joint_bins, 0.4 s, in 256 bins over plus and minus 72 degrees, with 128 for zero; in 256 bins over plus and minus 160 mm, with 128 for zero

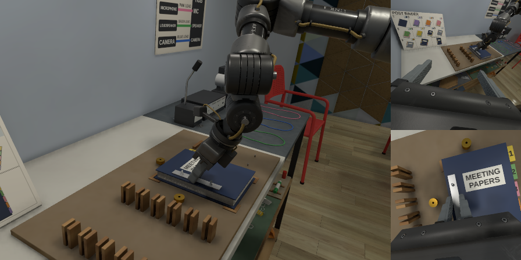R joints 99 13 -122 113 -71 -27 27, 526 -162 55, 41 -13 -90, -30 -95 0, 17. L joints -34 61 71 140 -60 26 -97, 356 378 308, 62 -70 -37, -77 -64 -7, 110. Torso joints 733. Base. Camera 448 435 419, 14 -91 -38, -98 -19 9

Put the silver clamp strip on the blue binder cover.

128 128 128 128 128 128 128 69 128 128 128 128 128 128 128 255 128 128 128 128
